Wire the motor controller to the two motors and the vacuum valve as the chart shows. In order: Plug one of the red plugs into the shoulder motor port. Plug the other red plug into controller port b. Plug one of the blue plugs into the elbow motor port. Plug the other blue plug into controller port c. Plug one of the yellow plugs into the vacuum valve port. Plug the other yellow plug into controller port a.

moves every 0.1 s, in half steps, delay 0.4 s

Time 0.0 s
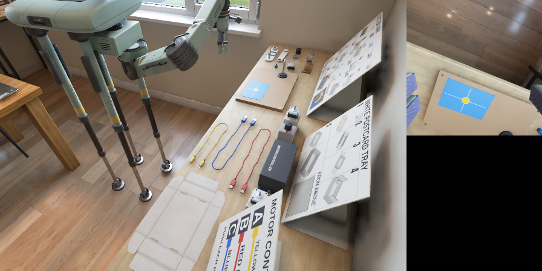C544 R514626542503600496509504599120e472599471

hold
B504498498
B515491492
B529482483
B541475476
B548471473
B547472474
B541475477
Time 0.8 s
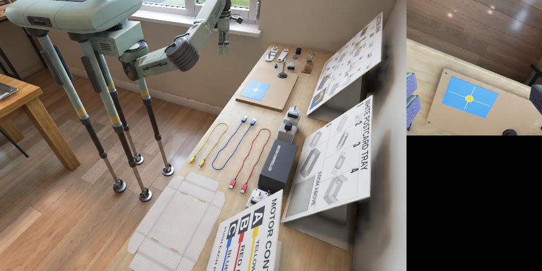C544 R518626534504600495511504599120e474599463

B530482482
B515491491
hold
hold
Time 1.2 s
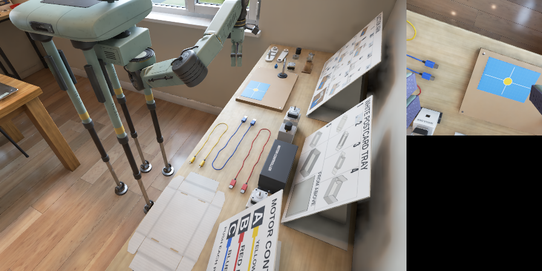C544 R531627503503600496519504598120e482599437

hold
hold
hold
hold
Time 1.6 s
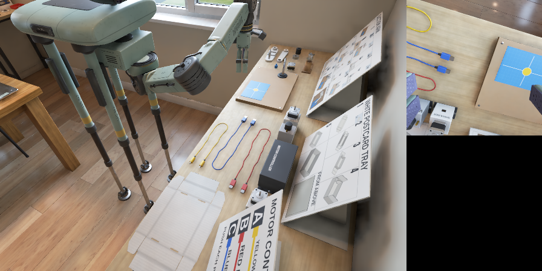C544 R533626497503600496520504598120e483599431

hold
R499502502502500501500
R496504507506502502500e494500494
R491506513512504503500e490500491
R485508519518506505500e483500486
R482510527524508507500e479502481
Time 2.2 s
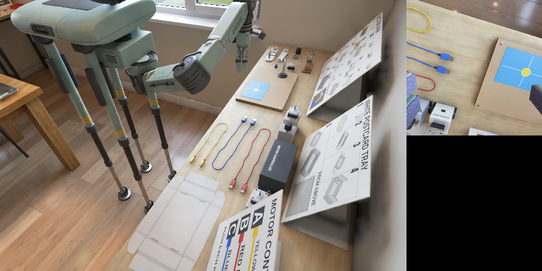C544 R533626498503600496520503598120e483599431

R478508533530512508500e472500477
R473504540537516513500e467500473
R470498545542520516500e462502470
R468490551550526519500e456504468
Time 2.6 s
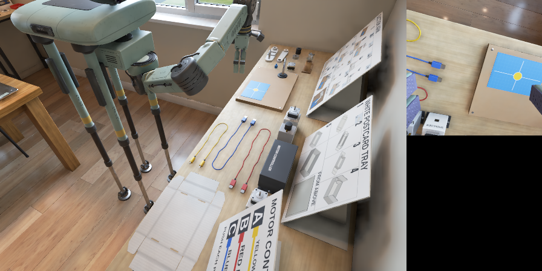C544 R530628501500600508524493597120e480599429

R471478553555530522500e449504465
R477466552558536525500e444504465
R485450550561544527500e440504464
R497436544565550532500e434504465
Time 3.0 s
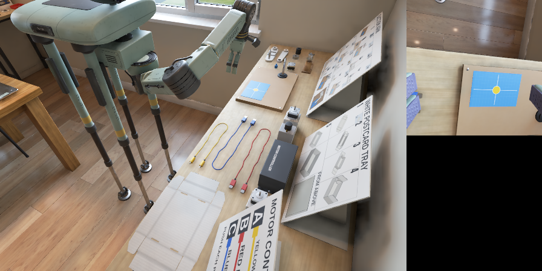C544 R524628511493593537540469586120e472599423

R513424531569556537500e430506467
R531416511570562543500e426506470
R549410488571568545500e422508472
R567414461572572546500e419506477
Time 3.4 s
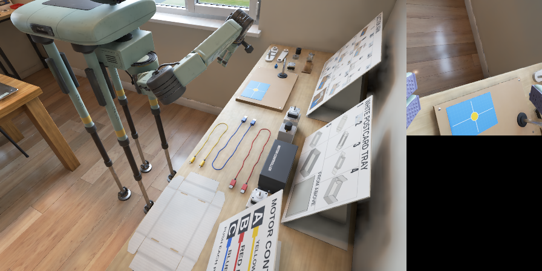C544 R521619521494567574569449551120e460599416

R581424429575576550500e415508479
R592442396572580554500e415508483
R593466365572584558500e411508488
R583496341570584557500e412508494
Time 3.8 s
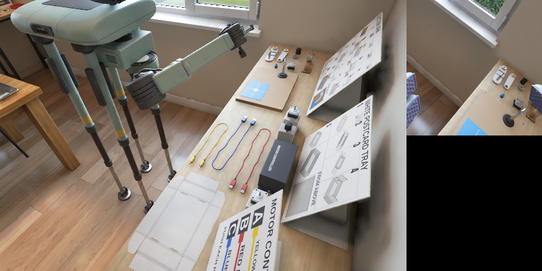C544 R530601520521526594593466489120e444599411

R568528321567584558500
R548558308566584559500
R520584306565584561500
R489606319559578559500e422502512
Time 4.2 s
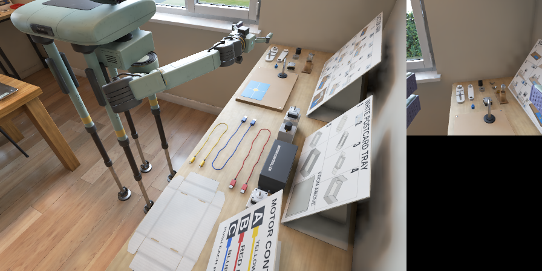C544 R548593495567500574572521434120e426599409

R464618331557576558500
R450604360560568550500e438514509
R444578390561558541500e449518507
R439566415560552536500e455520506
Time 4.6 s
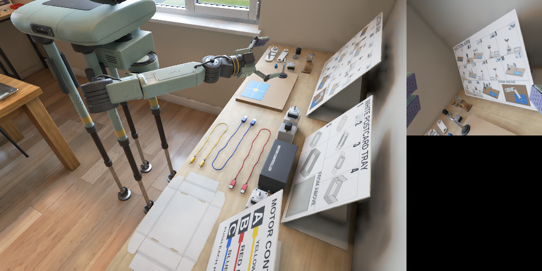C544 R553609456596512526510573432120e409600410

R439562437554546531500e462516506
R439558454550540529500e467516506
R443552466545534526500e471514507
R449544480538528523500e475512505
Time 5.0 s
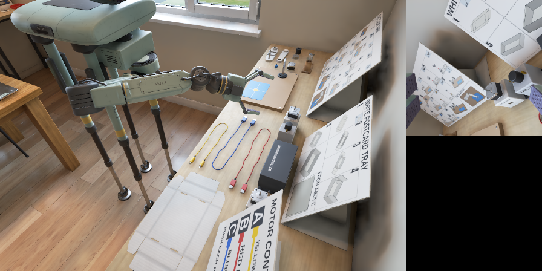C544 R542627431592538497462589475120e398604412

R456536487531522518500e479510505
R464528493523516516500e485506504
R473520497517510511500e491506503
R486510500510506507500e494502501
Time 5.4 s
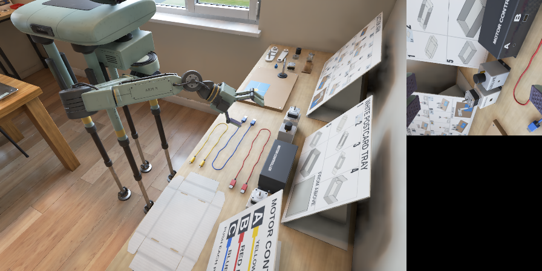C544 R530638424582556490445582515120e391608413

hold
hold
R500500500
hold
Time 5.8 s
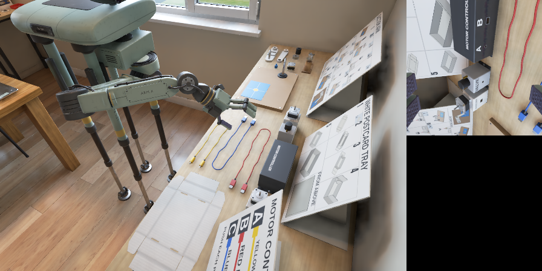C544 R524643423576564491441575531120e389609414

R499502497499500502460
R500510483501502510460
R500518464502504523460
R502522451503504531460
R501524448504506534460e553484485
R501528445503506536460e561500478
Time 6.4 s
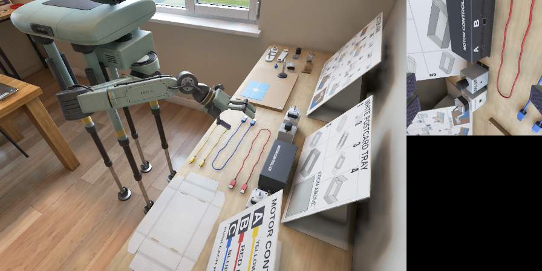C544 R524643422575565491440574531117e389608413

R502530443501506537460e567498480
R502528443500506536460e569506479
R499528444500508536460e573506482
R500530442500508536465
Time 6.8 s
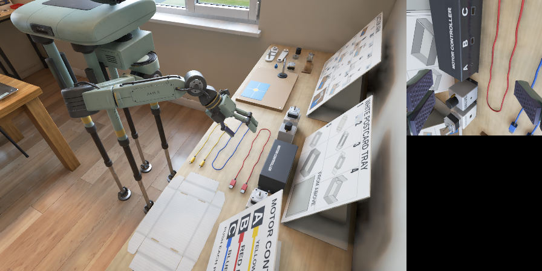C544 R524648412559580490427558535083e400606410

R502532443500508536500
R502530443500508536500
R502530443500508536500e582514493
R501530445498506535500e581522494
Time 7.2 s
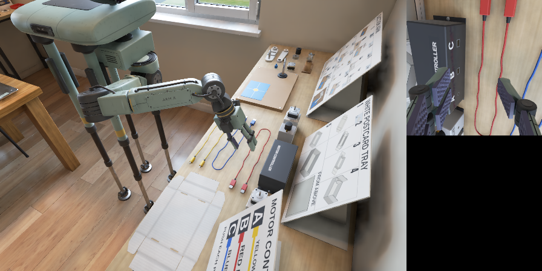C544 R525654401536593489416537539047e414607407

R503530449498506532500
R502522458498506525500
R501516469498504518500
R500510483
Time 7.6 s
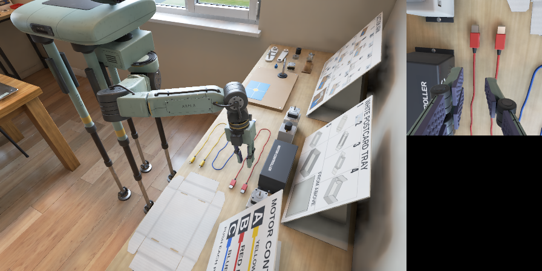C544 R525660389511599489411515543026e431608405

R500504493498500503500
hold
hold
R502530504
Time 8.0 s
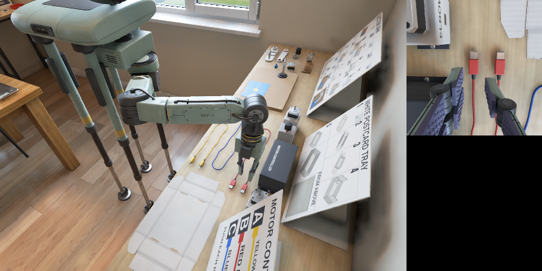C544 R525665381494599488411500546026e440609406

R503560507
R504570505500502500500e498530492
R502556504e499520494
R502540504e502512497
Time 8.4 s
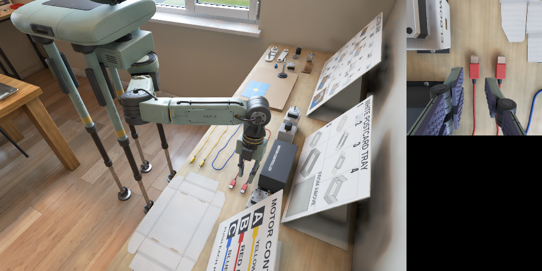C544 R525665381493599488411500546026e441610406

R501530503e499512497
R500516500
hold
R498504499500500500475
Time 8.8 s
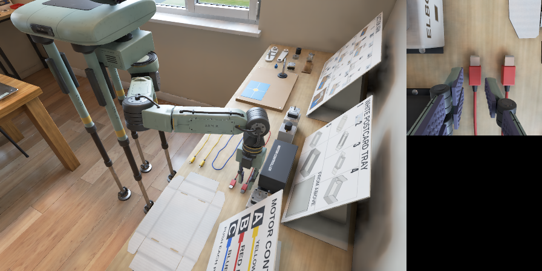C544 R526678382493599487412500547026e441615405

hold
hold
hold
hold
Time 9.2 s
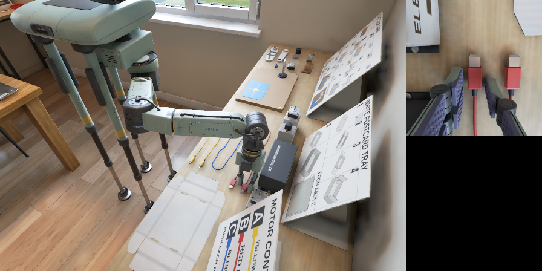C544 R526680382494599487412500547026e440616404

hold
hold
hold
hold
